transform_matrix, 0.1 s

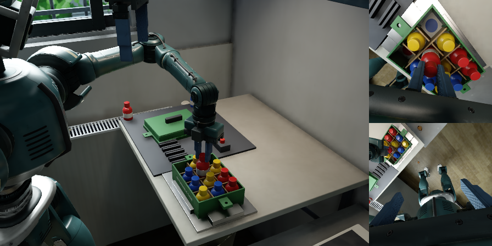R 351 -25 1410, 0 0 -100, 0 -100 0, 110. L 466 227 988, 0 0 -100, 90 -43 0, 23. Base. Camera 529 -637 1597, -12 86 -49, 99 13 -1
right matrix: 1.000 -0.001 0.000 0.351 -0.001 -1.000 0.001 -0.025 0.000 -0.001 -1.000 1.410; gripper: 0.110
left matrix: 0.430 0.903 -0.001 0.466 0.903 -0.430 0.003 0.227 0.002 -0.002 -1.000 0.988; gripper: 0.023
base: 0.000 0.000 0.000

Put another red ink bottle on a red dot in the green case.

right matrix: 1.000 0.000 0.000 0.351 0.000 -1.000 0.001 -0.025 0.000 -0.001 -1.000 1.410
left matrix: 0.430 0.903 0.001 0.466 0.903 -0.430 0.002 0.227 0.002 0.000 -1.000 0.963; gripper: 0.017
